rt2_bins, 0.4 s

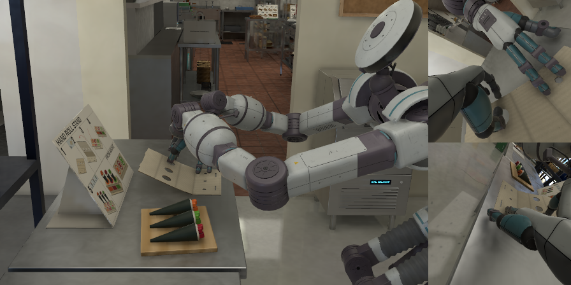R 728 -264 -7, 7 -9 -99, 17 98 -8, 58, tips 89 108 107, 47 179 117, 8 195 120. L 867 -159 39, 40 1 -92, -1 100 0, 7, tips 21 -38 133, 31 -78 135, 9 -55 79. Base. Camera 673 1485 660, 2 -95 -31, -100 -3 2

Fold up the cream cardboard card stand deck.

0 128 128 128 128 128 128 163 128 128 128 128 129 126 129 127 129 115 128 147 129 72 127 255 128 128 128 128 128 128 128 128 128 128 128 128
